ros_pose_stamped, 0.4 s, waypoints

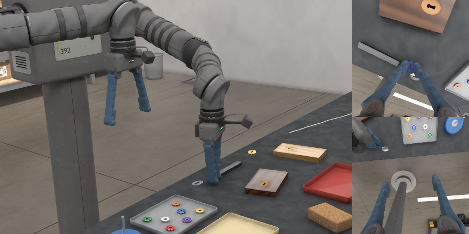R 509 -146 212, 0 0 -100, 16 -99 0, 124. L 639 31 15, 0 0 -100, 43 -90 0, 14. Camera 1543 -986 591, -69 67 -28, 71 71 -4
right_pose: {position: {x: 0.5086, y: -0.1464, z: 0.2121}, orientation: {x: -0.997, y: -0.081, z: 0.000, w: 0.000}}
right_gripper: {position: 0.1240}
left_pose: {position: {x: 0.6387, y: 0.0307, z: 0.0145}, orientation: {x: 0.976, y: 0.219, z: 0.001, w: 0.002}}
left_gripper: {position: 0.0140}

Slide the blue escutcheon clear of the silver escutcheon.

right_pose: {position: {x: 0.5087, y: -0.1464, z: 0.2120}, orientation: {x: -0.997, y: -0.081, z: 0.000, w: 0.000}}
left_pose: {position: {x: 0.6209, y: 0.0345, z: 0.0119}, orientation: {x: 0.999, y: 0.041, z: 0.000, w: -0.001}}
left_gripper: {position: 0.0138}
